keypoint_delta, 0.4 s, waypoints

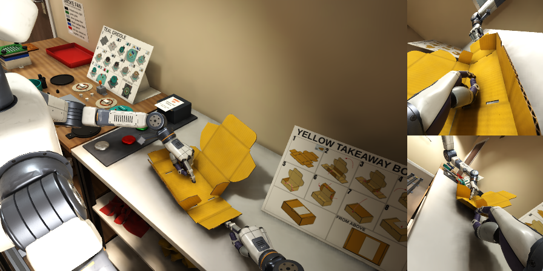R 151 771 524, -20 86 47, -33 -51 80, 0, tips 32 78 95, 29 112 121, 5 40 64, -10 38 59, -22 38 54. L -26 782 823, 21 96 -17, -75 27 61, 0, tips 33 -78 95, 29 -109 122, 5 -40 64, -10 -38 59, -22 -38 55. Base. Camera 1575, 4 59 81, 100 -6 0

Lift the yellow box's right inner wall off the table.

R483465525492487523493483521t500499500i500503499m500500500r500499500l500500500 L501507499494500504495502504t500500500i500510503m500500500r500500500l500500500 B500500500
